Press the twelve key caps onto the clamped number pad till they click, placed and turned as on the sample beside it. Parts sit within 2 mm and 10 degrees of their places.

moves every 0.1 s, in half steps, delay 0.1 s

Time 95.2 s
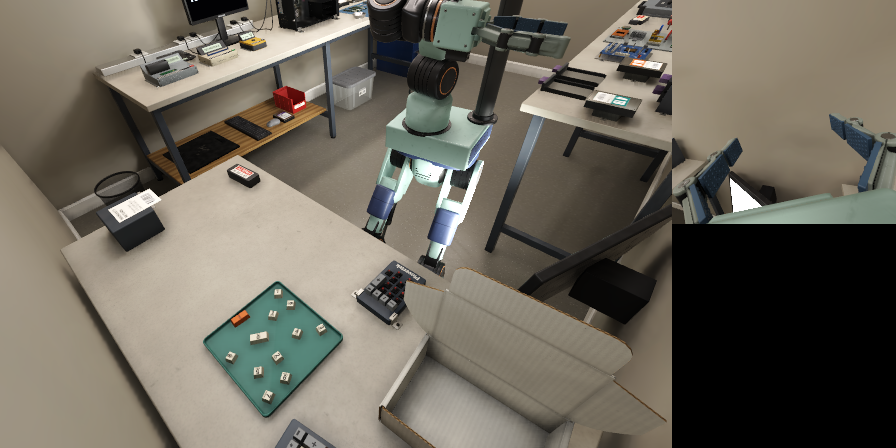C545 R580546389589506456457487411138e558509492

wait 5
Re492500504
hold
hold
hold
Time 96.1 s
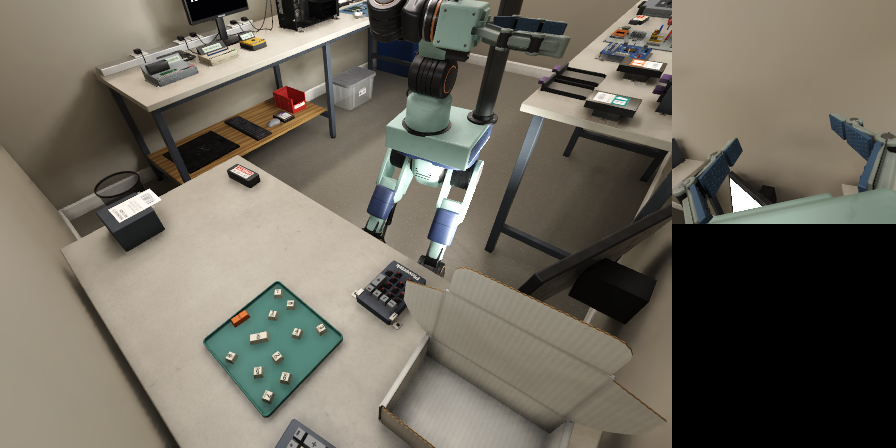C545 R581546390589506456457486411138e557509493

hold
hold
B505499500
B518497500
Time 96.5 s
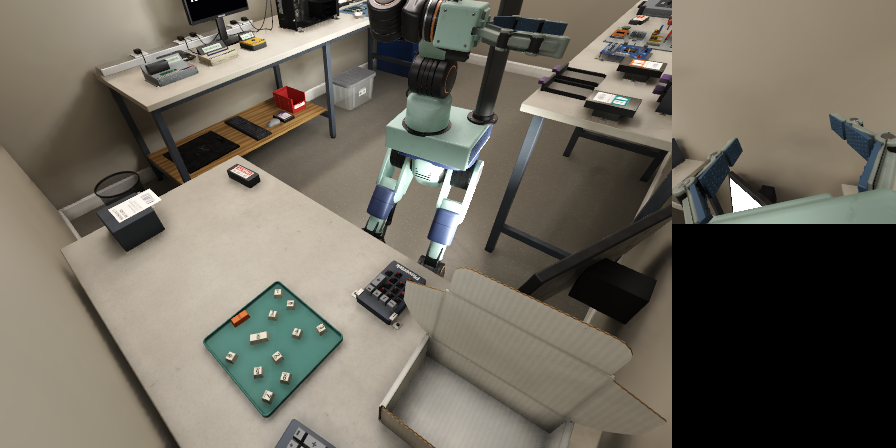C545 R580546389589506456457486411138e557509493

B533496500
B542495500
B541494500
B530495500
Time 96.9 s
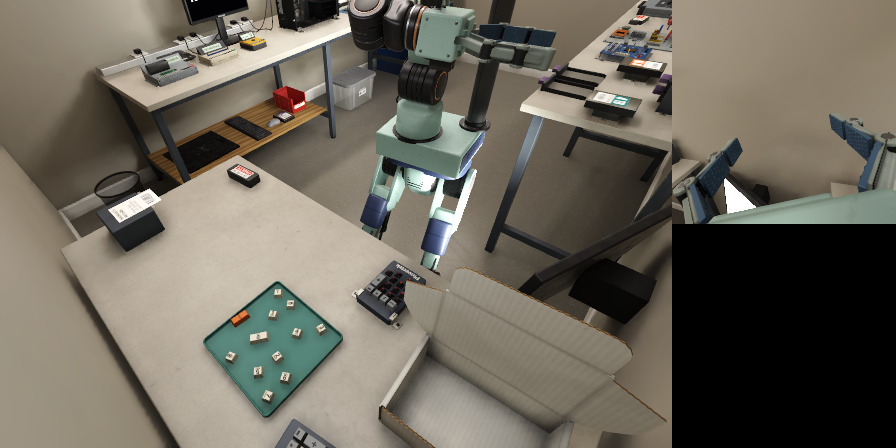C545 R570546378589507455456487411138e549509483

B514498500
hold
hold
hold
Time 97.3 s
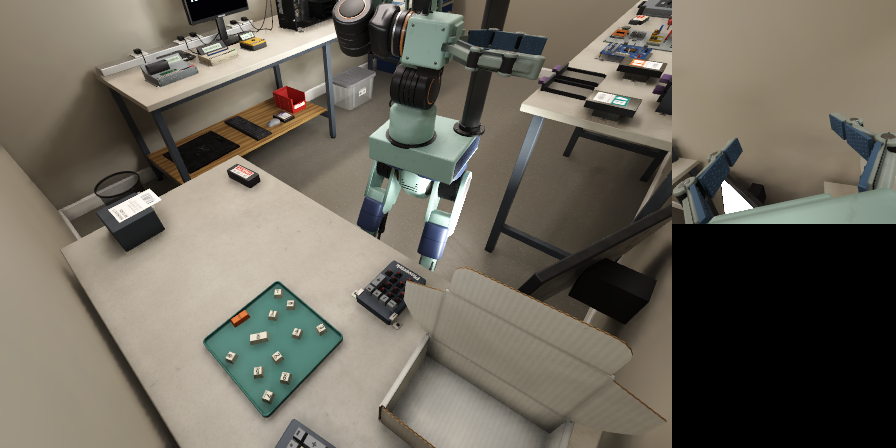C545 R567546374589506456457486411138e543509477

hold
hold
R486504493502510505460
R469510485507520509460
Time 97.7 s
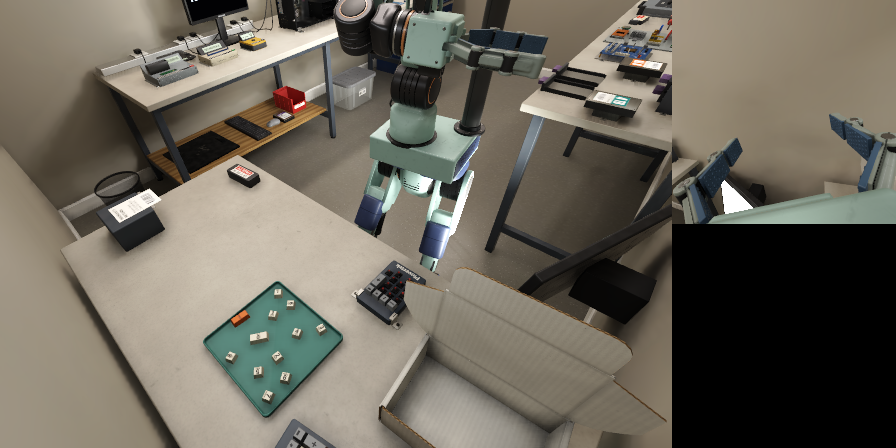C545 R566546374589507455456487411138e543509478

R453522477514532514460
R500500500500500500460
R523488512492484493460
R510496501497494497460
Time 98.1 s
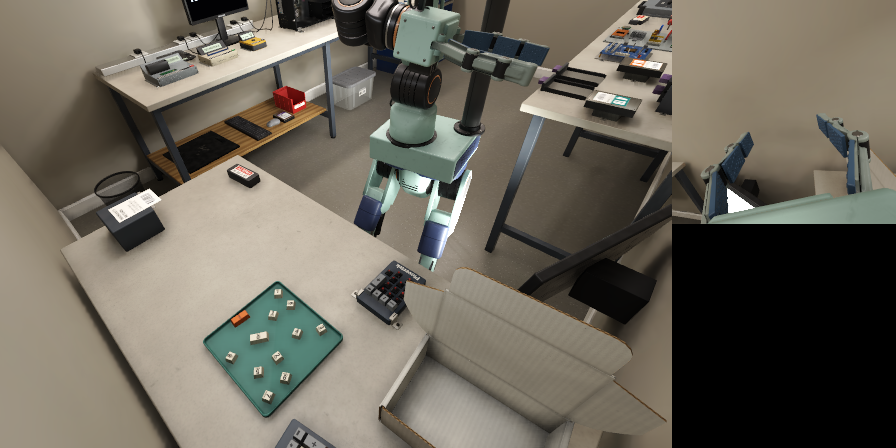C545 R563547373585511449450487414101e545509481

R501498503500500500460
R501498503500500500460
R501500498500500500460
R500500500
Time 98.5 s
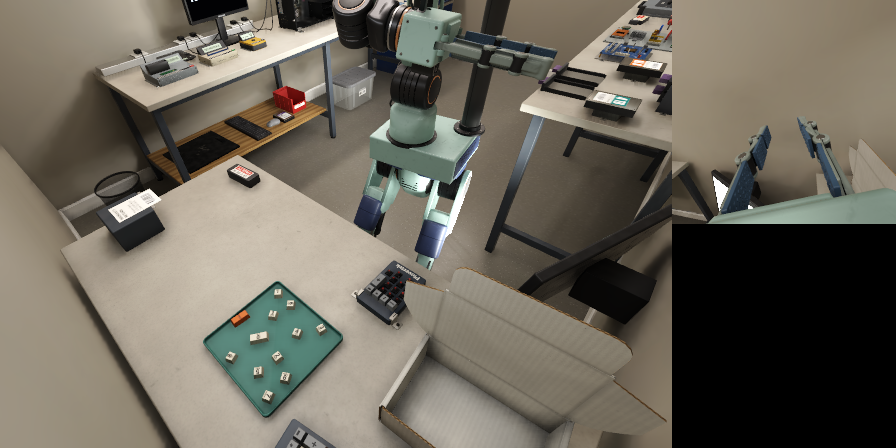C545 R563547373585510449450487414043e545509480

hold
hold
R489506496502502501500
R469514491501504503500
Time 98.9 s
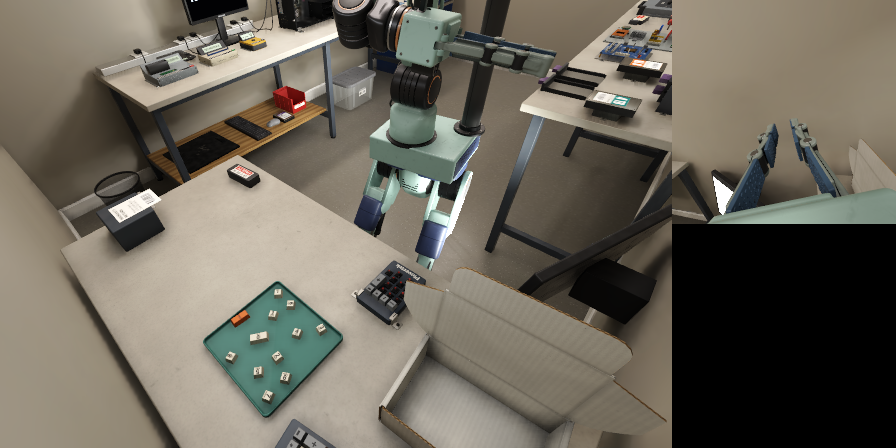C545 R563547373585511449450487414025e545509480

R443530482502510505500
R423546473506514506500
R411560469508518507500
R403570463510522508500
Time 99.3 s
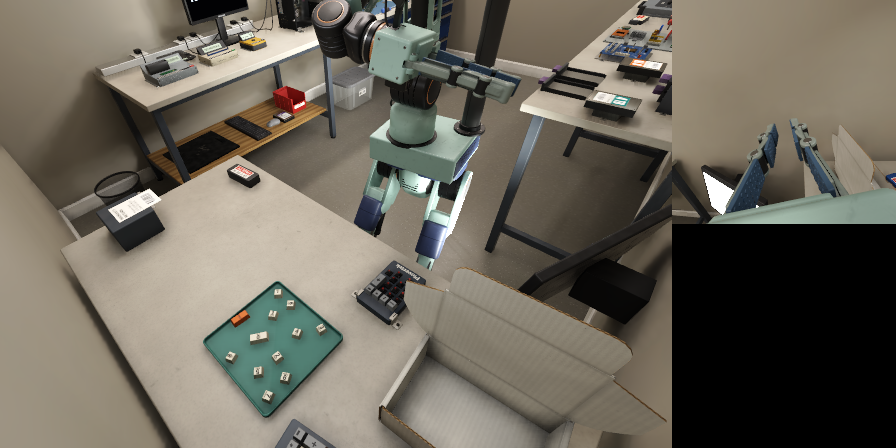C545 R550555368580516443444488418025e541510476

R401574463511524510500
R404574460511526510500
R407578458511528510500
R409578457514528509500
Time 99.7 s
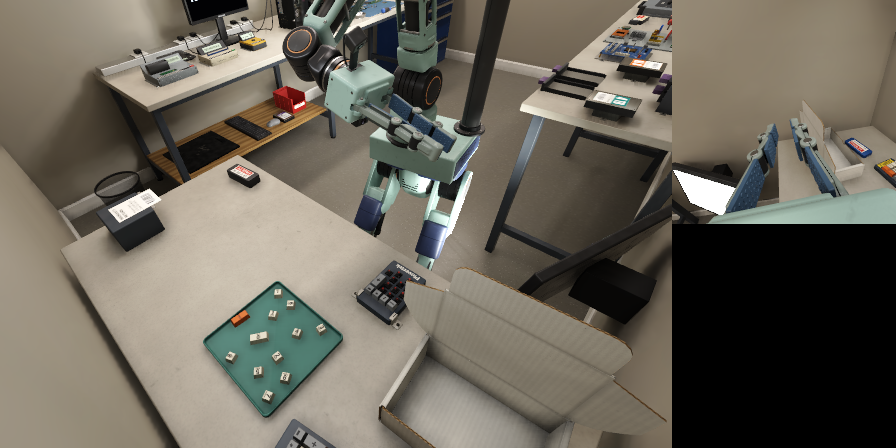C545 R528571360568526431431490429025e532511467

R410578455516530510500
R414578455516532508500
R419580452516532508500
R418580450518534509500
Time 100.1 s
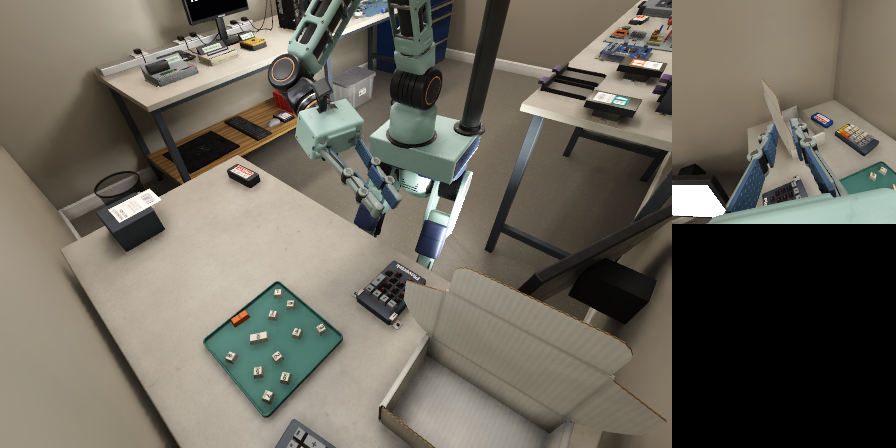C545 R509589350550538422417493444025e525514460

R419582448519536507500
R422582445520538505500
R425584443520540505500
R427582442522540504500
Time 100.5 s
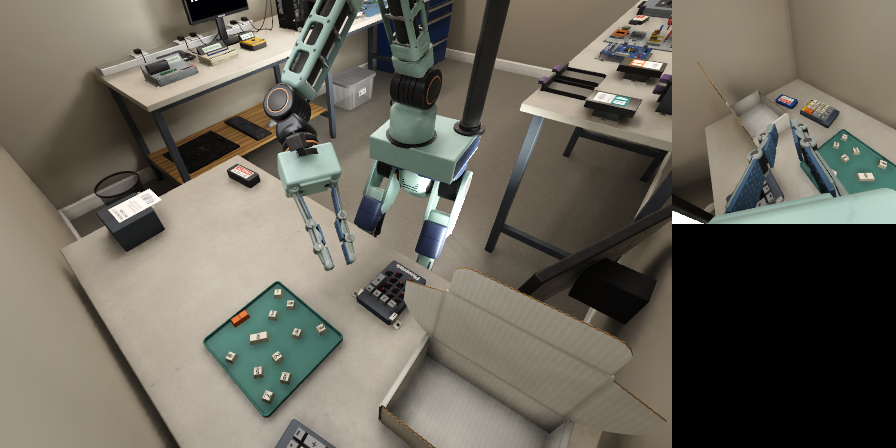C545 R491607338527551418406496467025e519519450

R430586439523542502500
R432590435523544502500
R435586437522544499500
R439584438522542497500
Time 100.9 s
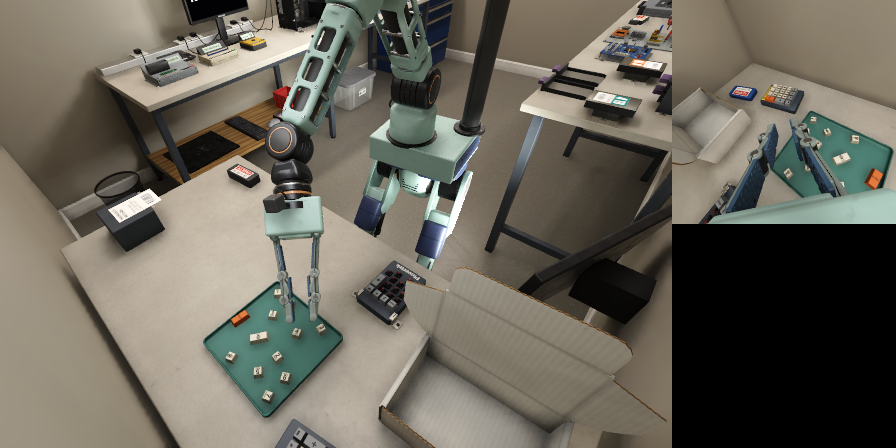C545 R476627325502565424400499496025e515527437

R451572447518536498500
R468556459511526498500
R485530478506516500500
R495510490502508501500
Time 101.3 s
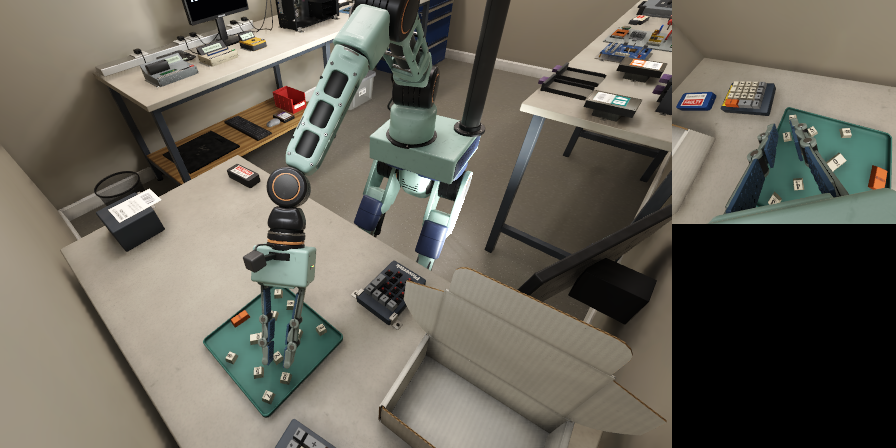C545 R466642315488574434402500518025e517539420

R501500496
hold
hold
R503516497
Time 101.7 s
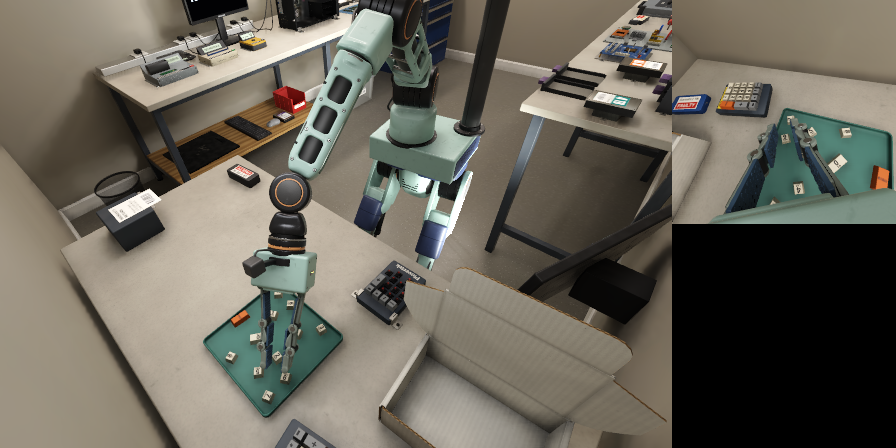C545 R466642315487574434402500520025e518540418

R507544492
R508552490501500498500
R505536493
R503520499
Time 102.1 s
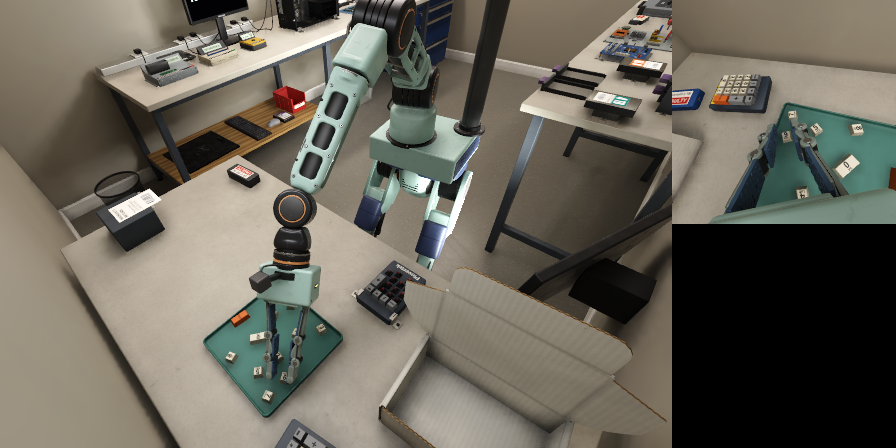C545 R467650313487575435402501520025e516544416

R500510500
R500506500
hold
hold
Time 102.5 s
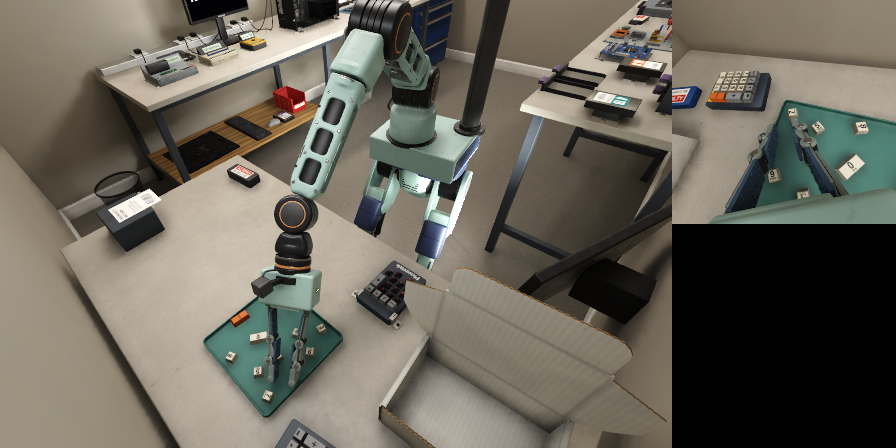C545 R467653313487575435402501520025e514545416

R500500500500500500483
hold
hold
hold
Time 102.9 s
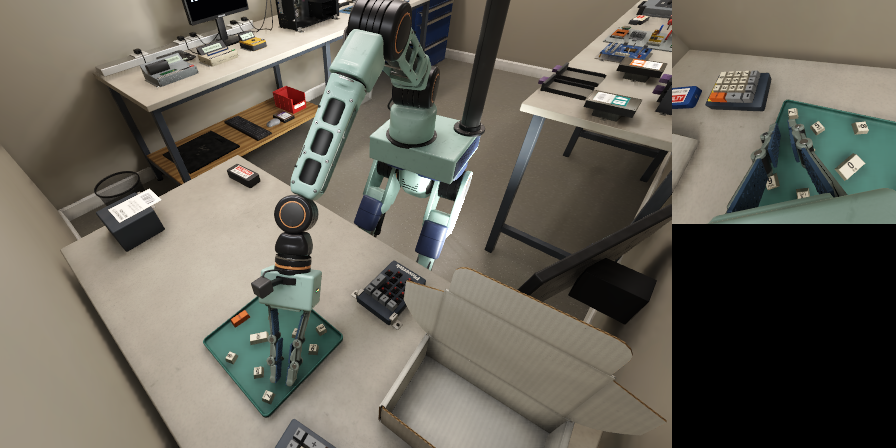C545 R467653313487575435402501520011e514546416

hold
hold
R506488506500500500519
R514478515500498500500
R533476537500492500500
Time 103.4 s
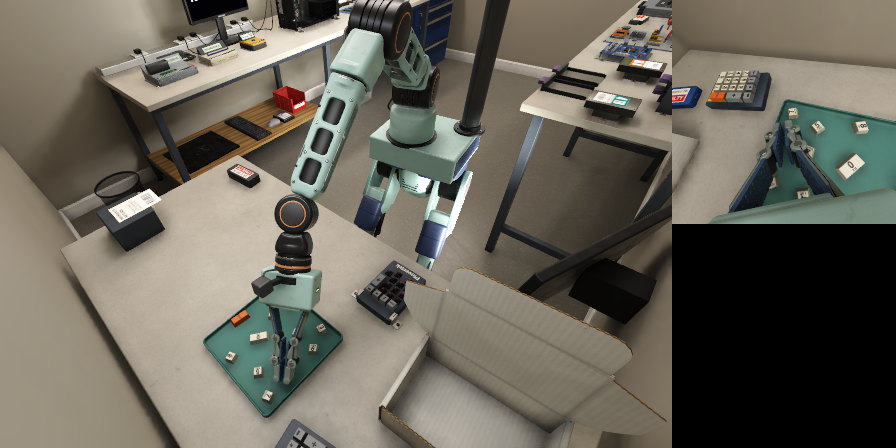C545 R467652313487575435402501520007e514545416

R548484557502486501500e503452546
R548492557502484501500e501462539
R536504542502488501500
R517510523502494501500
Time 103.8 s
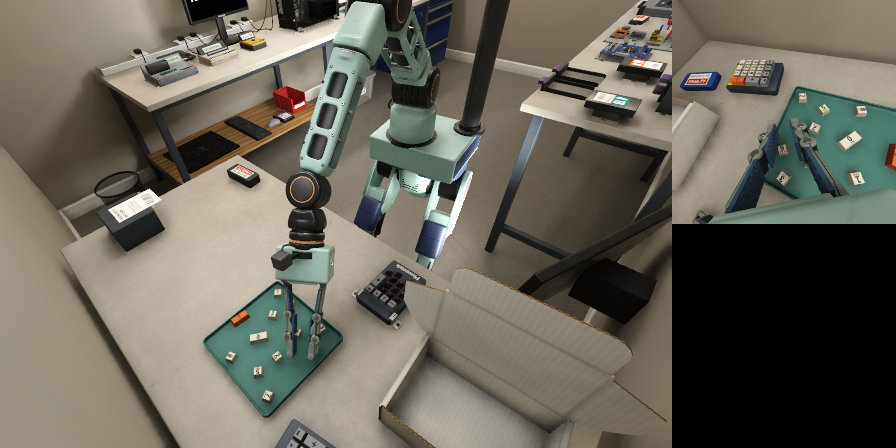C545 R476648323492575434401500512024e515536425

R506504506
R502502501501498498500
hold
hold
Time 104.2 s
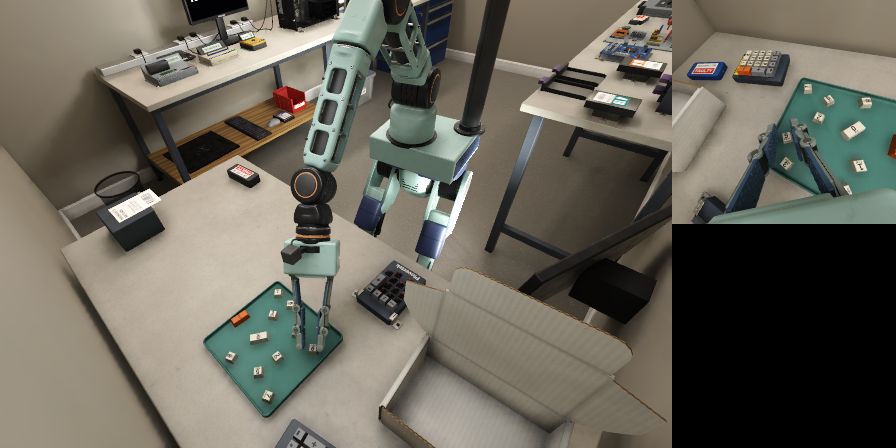C545 R479649326494575434400500509024e514535426

R500512500
R502524501501500498500
R500520500
R500508500
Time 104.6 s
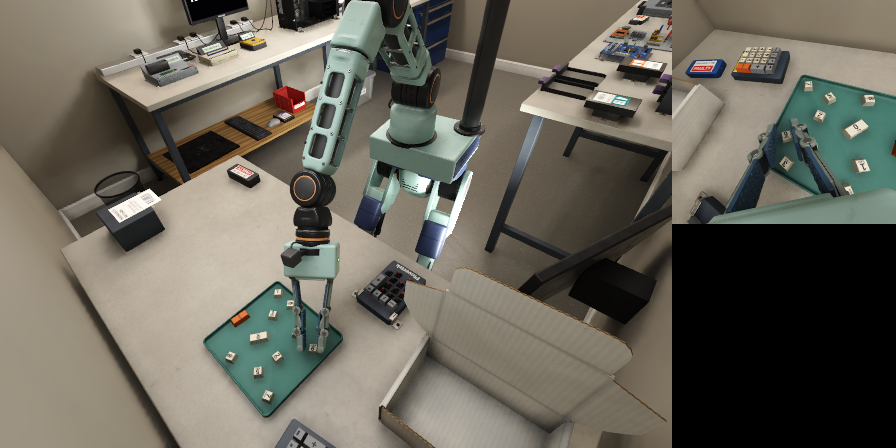C545 R479652327495575435400501509024e513536425

hold
hold
hold
R500500500500500500483
hold
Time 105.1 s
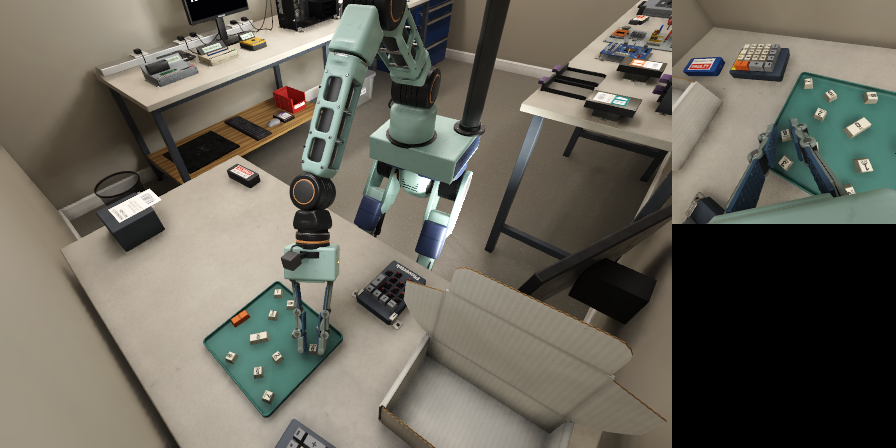C545 R479653327495575435400501509024e512536425

hold
hold
hold
hold
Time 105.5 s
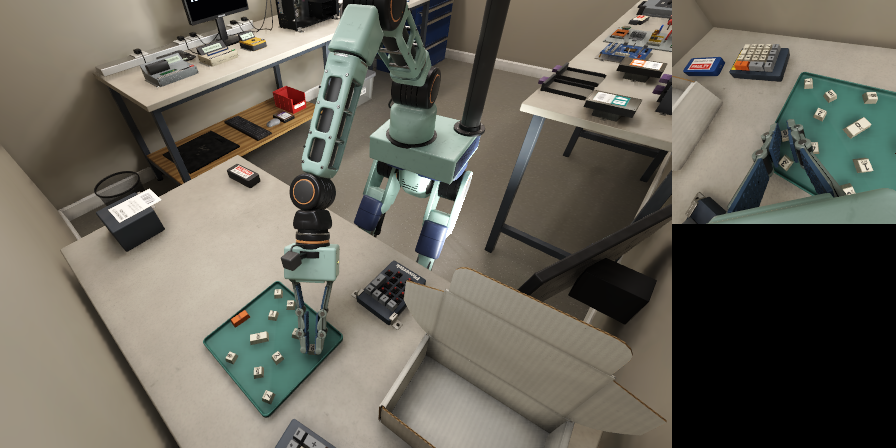C545 R479653327495575435400501509014e512536425

hold
hold
R502484501
R509466505500502500500
R528456523500514500500
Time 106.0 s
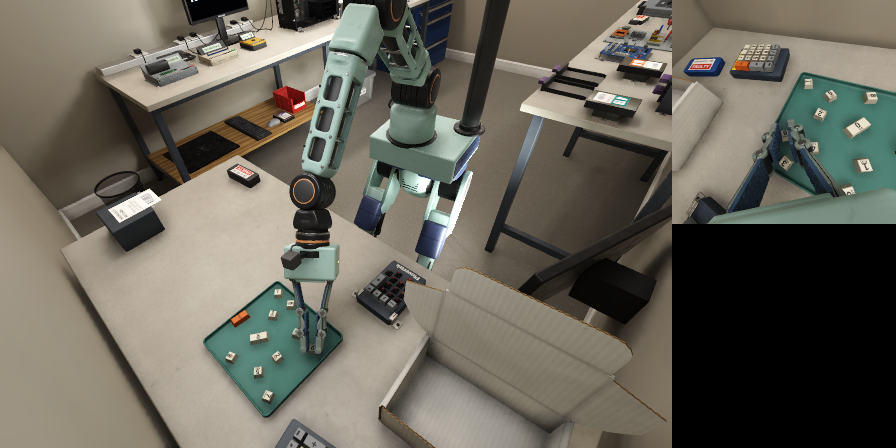C545 R479651327495575434400501509014e513536426

R548460538500524500500
R559472544502528501500e582456527
R557484543502526501500e609466509
R554488540501526503500
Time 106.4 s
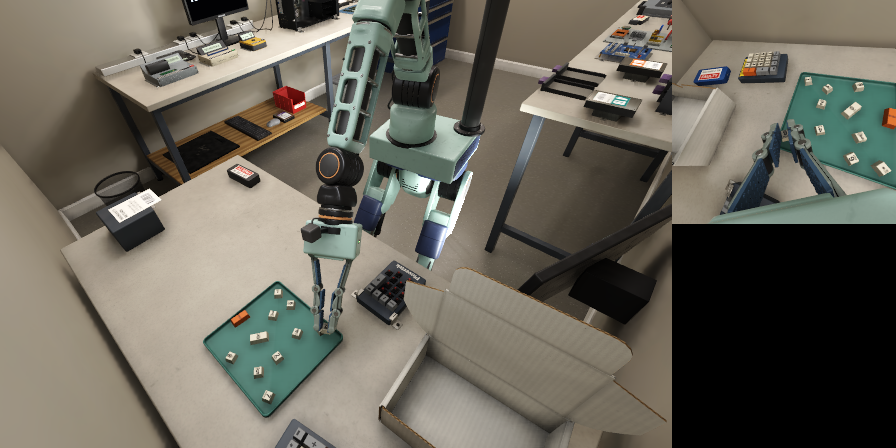C545 R487643334485575436403501524014e525526432

R549488543502528501500
R549492541502528501500
R548494538500526500500
R550494539499526502500
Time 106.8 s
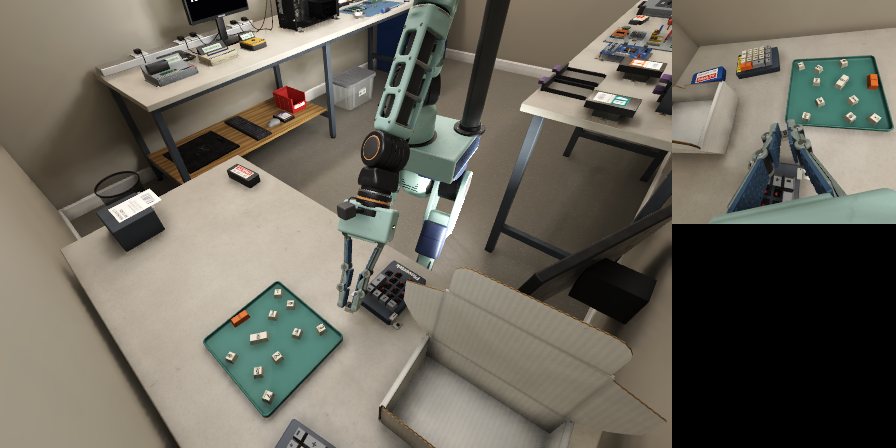C545 R499640343473576441409501542014e549522435

R552498540501528503500
R555502541502530501500
R549508536500526500500
R539512529499520502500
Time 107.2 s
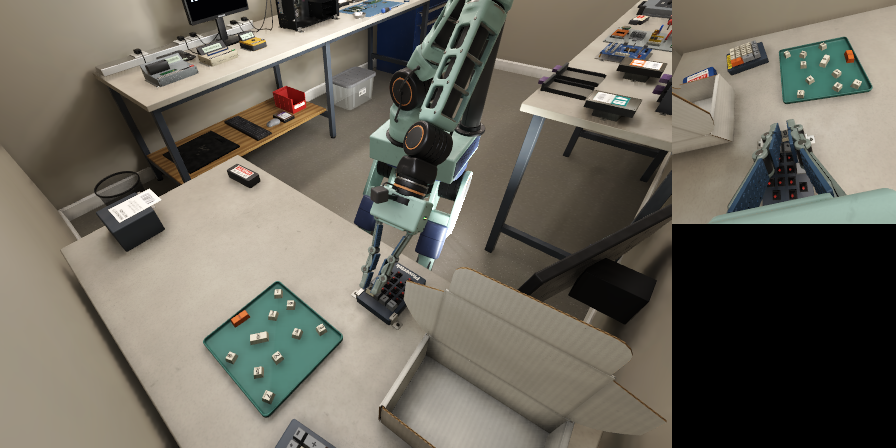C545 R510640352461576448420500560014e572524440

R524512517501512503500
hold
hold
hold
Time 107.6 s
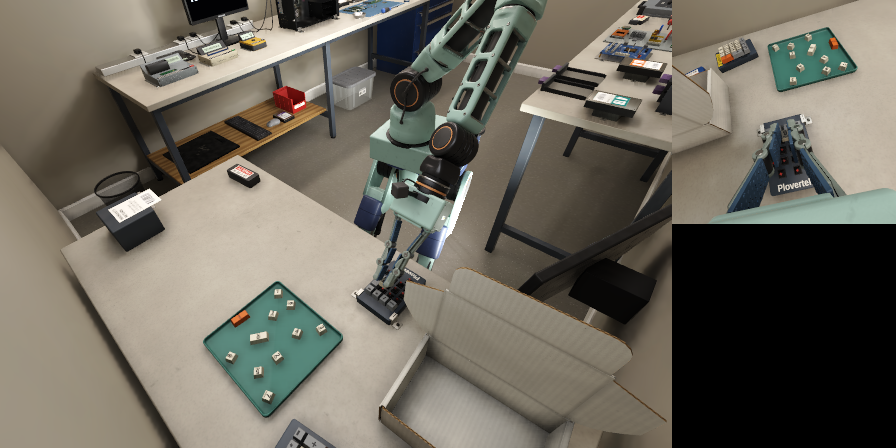C545 R516642356455575452427499568014e584528442

hold
hold
R503502499
hold
hold
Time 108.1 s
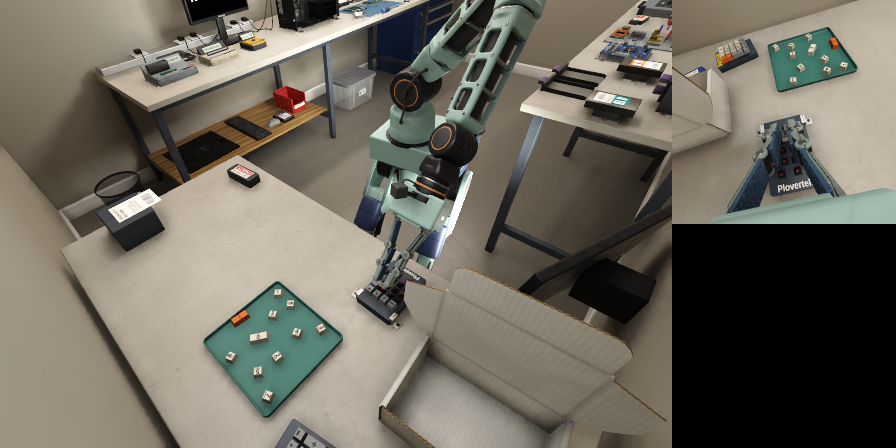C545 R516642356455575452427499568014e583528442

hold
R497508503501500498500
R494518506
R494522504
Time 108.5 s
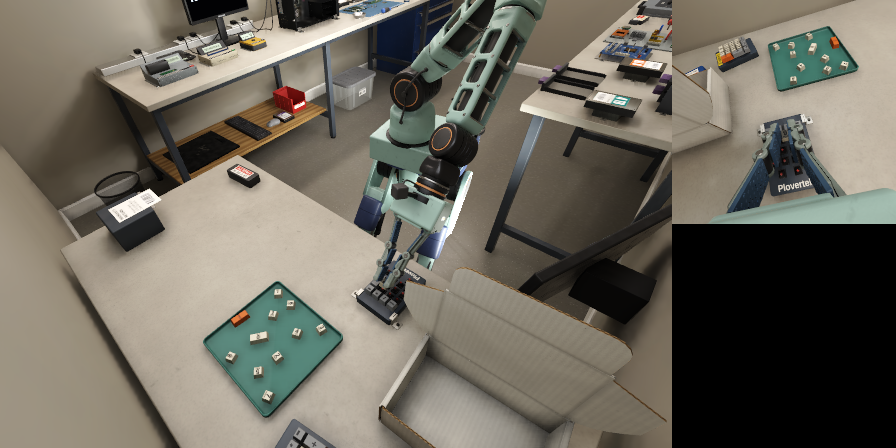C545 R516643356455575452427500568014e583528441

R497522503
R499516502
R502510501
hold
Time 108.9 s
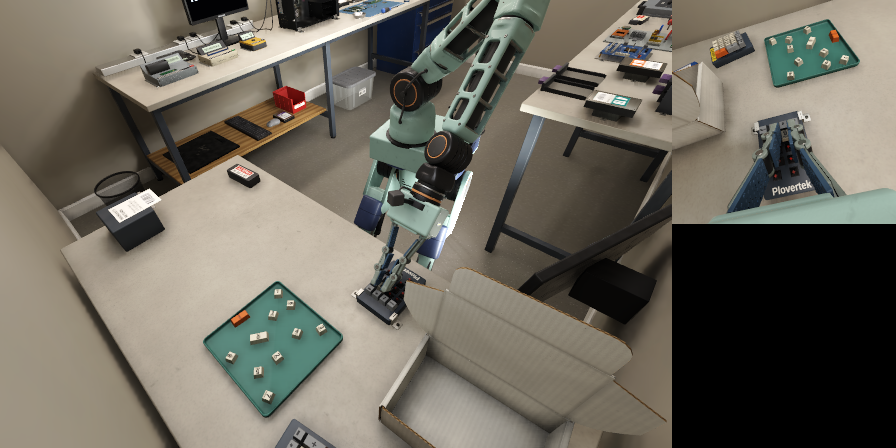C545 R515647357455576452427500568014e584531438

R502502501498500499510
R500502500499500497506
hold
R497504501
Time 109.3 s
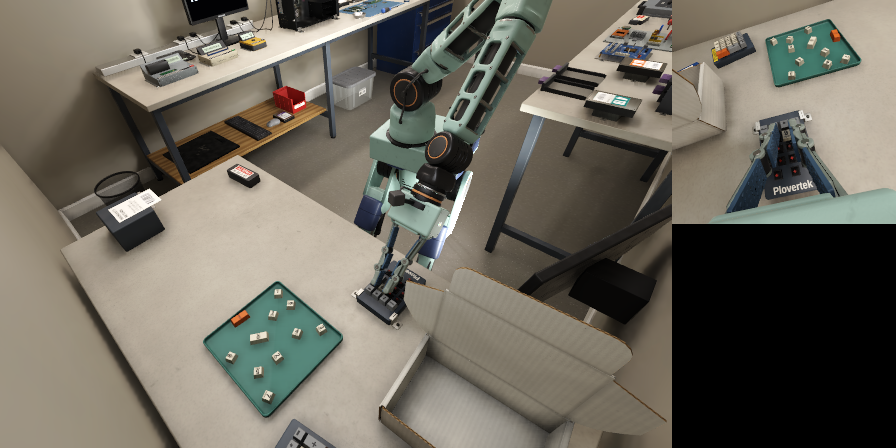C545 R515647357456575451427501568023e584531438

hold
R500498500
R499494502
R500494500
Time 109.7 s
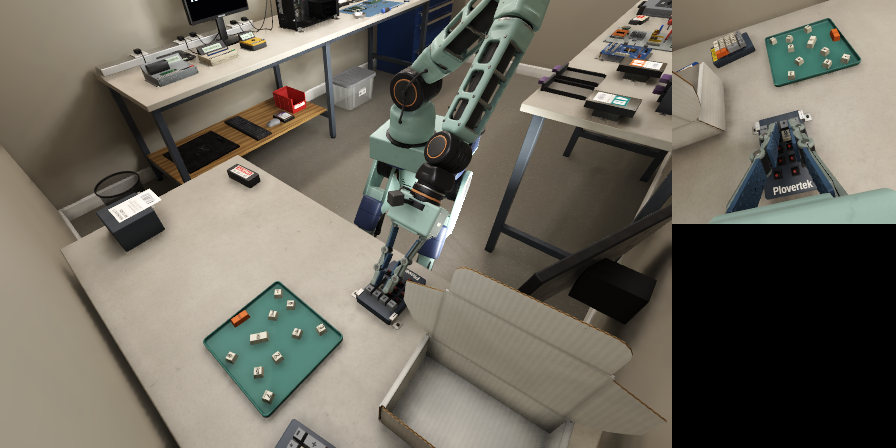C545 R515647357456576452427501568020e584530438

hold
hold
hold
R500500500500500500481
hold
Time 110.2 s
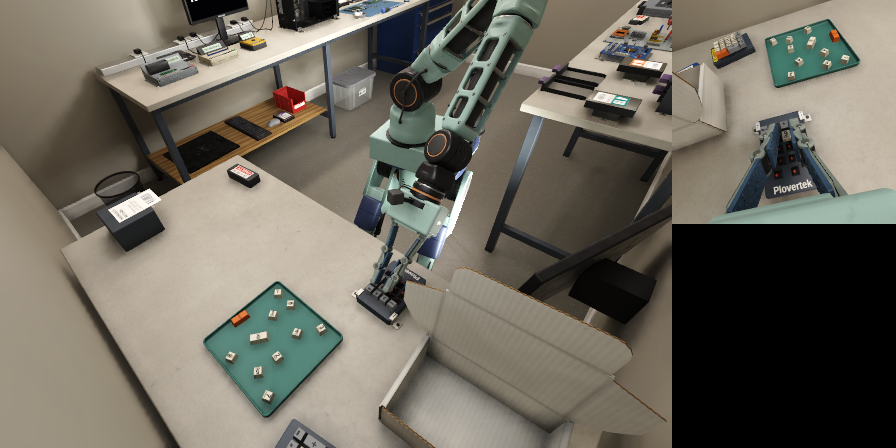C545 R515646357456576452427501568020e583530439

hold
hold
hold
hold
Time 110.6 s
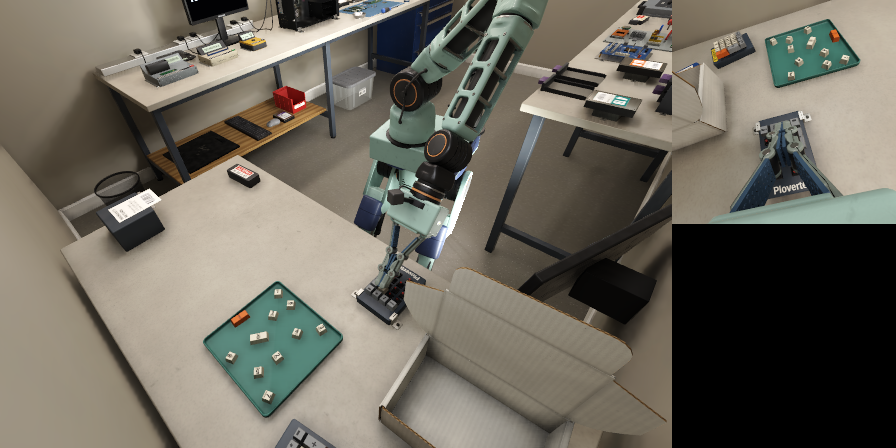C545 R515646357456576452427501568000e583530439

R500502500
R498508499
R498514499
R500518500
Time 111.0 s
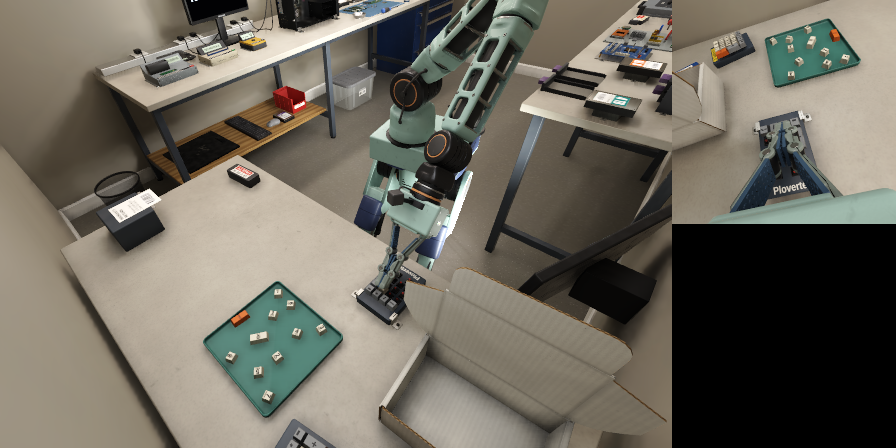C545 R515647357456576452427501568000e583530438

R500518500
R500516500502500501500
hold
hold
